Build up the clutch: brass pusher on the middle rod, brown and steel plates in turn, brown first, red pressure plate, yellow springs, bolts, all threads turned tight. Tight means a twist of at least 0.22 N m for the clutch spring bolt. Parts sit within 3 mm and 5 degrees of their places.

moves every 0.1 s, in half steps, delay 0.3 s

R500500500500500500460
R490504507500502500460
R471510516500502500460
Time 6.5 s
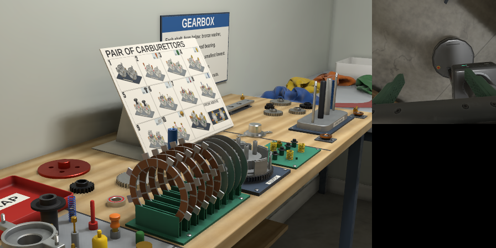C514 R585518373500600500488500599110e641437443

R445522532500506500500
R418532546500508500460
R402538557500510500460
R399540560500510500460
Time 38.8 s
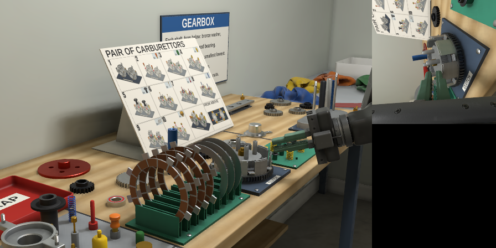C514 R545584512406529519528596494007e605473510

R485458477495480495500
R474456462491464492509
R464464448488450489500
R460474441485440485500
R459480437485436484500
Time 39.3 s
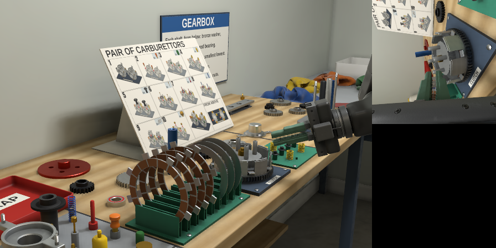C514 R544578509405531511530595494007e606466503

R460480434487438483500
R462482434493440477500
R465482435500442471500
R463480438509446466500
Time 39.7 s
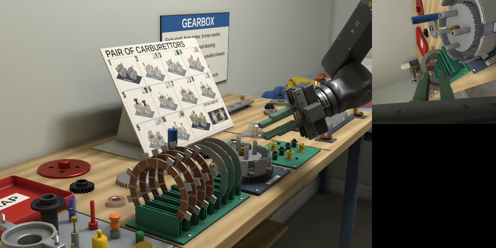C514 R535572497413539469541591500016e601459491

R464482440519450463500
R463482442526454461500
R463482444530458460500
R460482447538464466500
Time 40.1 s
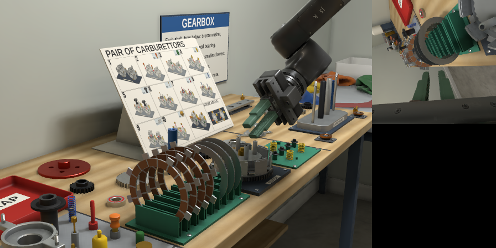C514 R527568484444554437555581520016e592457480

R456480448546472472500
R453478451555480480500
R451478454561484489500
R452482457562488493500
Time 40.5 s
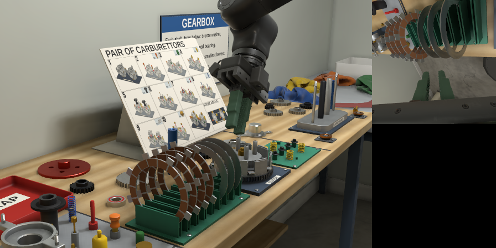C514 R518564472483579441563555555016e584455464

R456486463557492496500
R468500474541494499500
R484512486523496500500
R495516497
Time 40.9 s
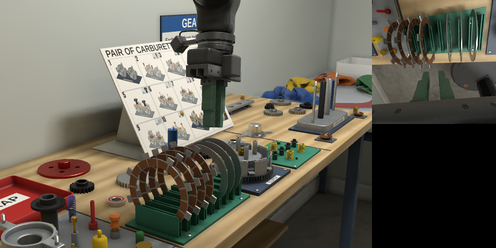C514 R507560462499598479558518579016e582453446

R501510502502500501500
R502504501
hold
hold
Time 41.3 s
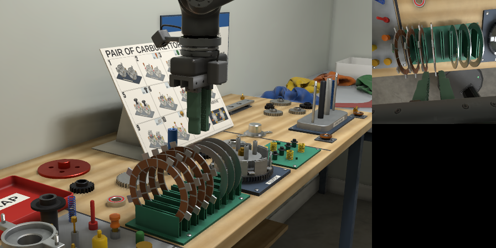C514 R502561458500600500556500583016e579454439

hold
hold
hold
R504498501
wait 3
R502506499
